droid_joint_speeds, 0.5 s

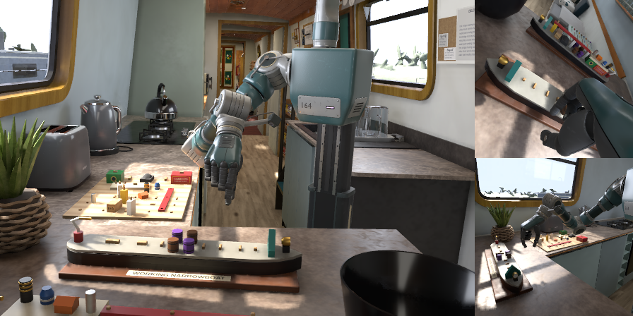R joints 40 22 -43 112 30 -85 26, 536 14 129, 5 3 -100, 89 46 5, 15, tips 15 26 124, 15 67 125, 7 45 72, -10 41 63, -22 40 57. Torso joints 811. Base. Camera 1281 546 419, -80 -56 -21, -58 82 4

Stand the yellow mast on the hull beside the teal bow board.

[-0.39, 0.68, 0.45, 0.22, 0.43, 0.30, -0.25, 0.85, 0.000, 0.000, 0.000, 0.000, 0.000, 0.000, 0.000, -0.002, 0.003, 0.000, -0.002, 0.004, 0.001, 0.000, 0.003, 0.000, 0.000, 0.000, 0.000]
